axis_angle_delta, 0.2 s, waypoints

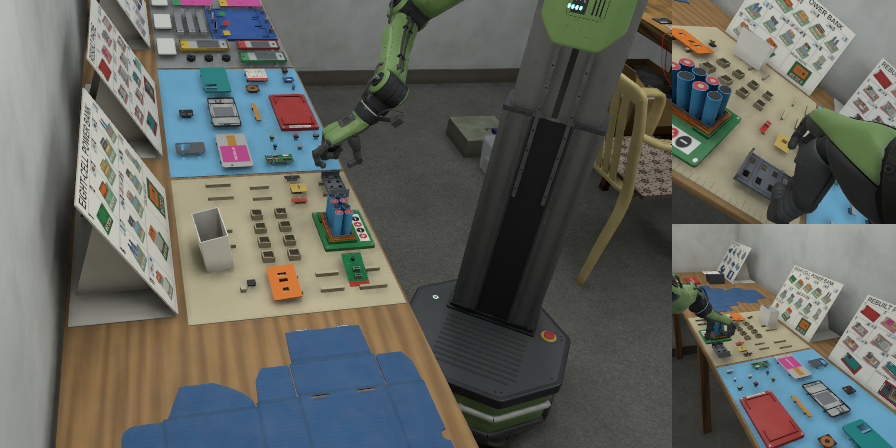R 320 -434 64, 2 -2 -100, 62 -78 3, 33, tips 15 14 109, 15 80 110, 6 43 74, -10 40 66. Base. Camera 1647 34 922, -77 -26 -59, -39 92 10

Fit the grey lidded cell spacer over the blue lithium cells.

position: 0.0 0.1 -0.9; rotation: 0.74 0.66 0.09 0.2; gripper: 3.2; thumb: 0.0 0.0 0.0; index: 0.0 0.0 0.0; middle: 0.0 0.0 0.0; ring: 0.0 0.0 -0.1
base: 0.0 0.0 0.0
